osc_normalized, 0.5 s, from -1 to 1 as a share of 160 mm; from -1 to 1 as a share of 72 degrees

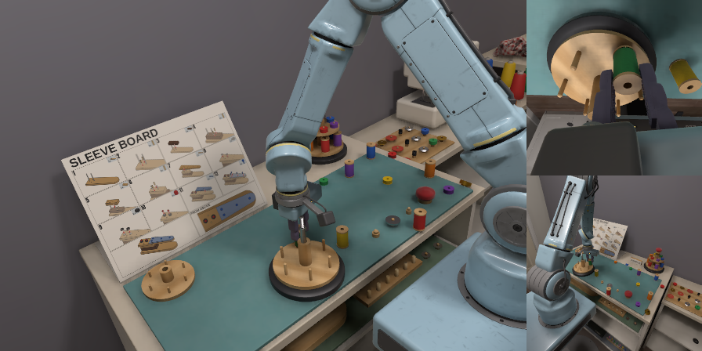R 417 177 84, 0 0 -100, 26 -97 0, 24. Camera -135 595 645, 72 -47 -51, -60 -79 -12

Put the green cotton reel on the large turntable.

[0.000, 0.001, -0.011, 0.000, 0.000, 0.000, -0.09]
